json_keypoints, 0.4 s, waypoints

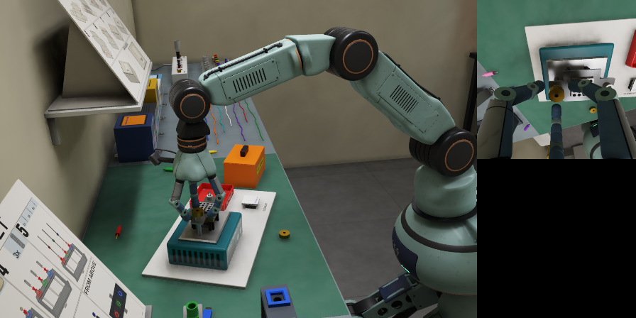R 573 104 944, 1 0 -100, -80 -60 0, 44, tips 0 -30 147, 26 15 146, -26 15 146. Base. Camera 558 987 1469, -8 -90 -42, -99 11 -4
{"arm": {"points": [572.3, 104.4, 1063.8, 598.9, 123.1, 943.9, 547.7, 84.6, 943.7], "thumb": [0.0, -30.0, 146.5], "index": [25.9, 15.0, 146.5], "middle": [-26.3, 14.8, 146.4]}, "base": [0.0, 0.0, 0.000]}

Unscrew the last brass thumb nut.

{"arm": {"points": [572.5, 104.4, 1063.6, 589.8, 116.6, 943.6, 556.5, 91.1, 943.6], "thumb": [0.0, -17.5, 146.5], "index": [15.6, 8.8, 146.5], "middle": [-15.9, 9.1, 146.4]}, "base": [0.1, 0.0, 0.000]}
